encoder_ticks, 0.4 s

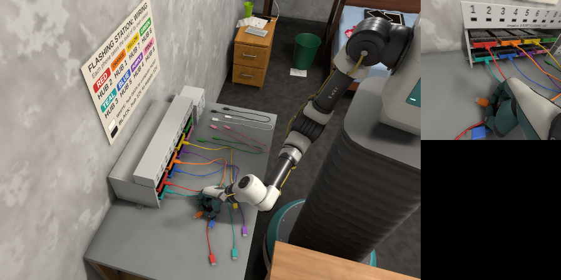R joints 1 13 77 -33 -68 133, 417 -451 797, 50 -14 -85, -35 -94 -5, 0, tips 19 35 107, 19 55 108, 6 44 68, -9 40 61, -21 39 55. Torso joints 438. Base. Camera 830 -173 1768, -56 -33 -76, -52 86 0
2063,2192,2922,1674,1270,3557,0,19,35,107,19,55,108,6,44,68,-9,40,61,-21,39,55,438,0,0,2048

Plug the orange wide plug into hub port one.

2058,2195,2960,1685,1241,3542,0,20,56,93,23,36,95,6,44,64,-10,41,57,-21,40,53,438,0,0,2048
